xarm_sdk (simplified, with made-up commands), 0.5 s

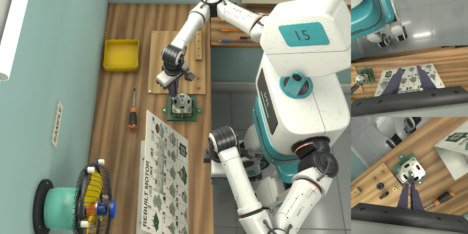R 415 -258 86, 0 -1 -100, 81 59 -1, 8. L 339 177 283, 0 0 -100, 16 99 0, 51. Base. Camera 526 628 1578, -6 -46 -89, -99 14 -1
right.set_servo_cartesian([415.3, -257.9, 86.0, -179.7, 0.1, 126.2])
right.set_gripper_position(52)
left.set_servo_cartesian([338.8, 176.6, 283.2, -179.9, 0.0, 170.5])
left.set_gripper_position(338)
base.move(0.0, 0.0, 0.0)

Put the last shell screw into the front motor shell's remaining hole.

right.set_servo_cartesian([415.2, -258.0, 67.2, -180.1, 0.1, 126.2])
right.set_gripper_position(0)
left.set_servo_cartesian([338.9, 176.6, 283.1, -179.9, 0.0, 170.5])
base.move(-0.1, 0.0, 0.0)
